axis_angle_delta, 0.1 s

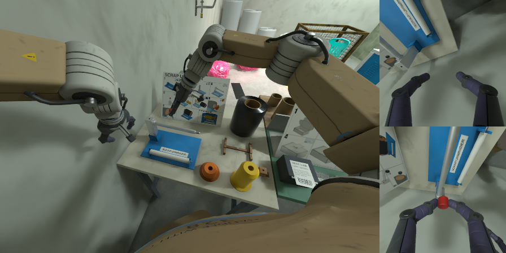R 528 -109 255, 22 44 -87, -89 45 1, 14, tips 0 -15 145, 0 16 146. L 468 103 259, 42 18 -89, -50 86 -7, 53, tips 0 35 146, 0 -34 146. Base. Head -21 47. Camera 94 -30 623, 63 -24 -74, -36 -93 0

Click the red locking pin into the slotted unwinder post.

right position: 3.5 4.7 -0.3; rotation: 0.08 -0.15 -0.99 8.1; gripper: 0.0; thumb: 0.0 2.5 -1.2; index: 0.0 -3.6 -2.1
left position: 0.0 0.0 0.0; rotation: -0.99 0.08 -0.11 0.1; gripper: 5.3; thumb: 0.0 0.1 0.0; index: 0.0 0.0 0.0
base: 0.0 0.0 0.0
head: 0.1 0.0
